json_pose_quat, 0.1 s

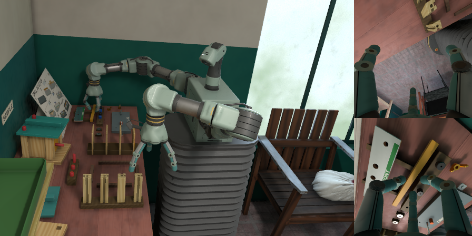R 556 -500 51, 0 0 -100, -100 7 0, 37, tips 0 -26 147, 23 13 147, -23 13 147. L 339 419 288, 0 0 -100, 0 -100 0, 142, tips 0 82 147, 71 -41 147, -71 -41 147. Base. Camera 502 1395 946, -21 -87 -44, -98 18 10
{"right": {"position": [0.556, -0.500, 0.051], "rotation": [0.001, -0.682, 0.731, -0.001], "gripper": 0.037, "thumb": [0.000, -0.026, 0.147], "index": [0.023, 0.013, 0.147], "middle": [-0.023, 0.013, 0.147]}, "left": {"position": [0.339, 0.419, 0.288], "rotation": [0.000, 1.000, 0.000, -0.001], "gripper": 0.142, "thumb": [0.000, 0.082, 0.147], "index": [0.071, -0.041, 0.147], "middle": [-0.071, -0.041, 0.147]}, "base": [0.000, 0.000, 0.000]}

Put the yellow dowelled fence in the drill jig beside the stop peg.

{"right": {"position": [0.557, -0.496, 0.049], "gripper": 0.040, "thumb": [0.000, -0.028, 0.147], "index": [0.025, 0.014, 0.147], "middle": [-0.024, 0.014, 0.147]}, "left": {"rotation": [0.001, 1.000, 0.000, -0.001]}}
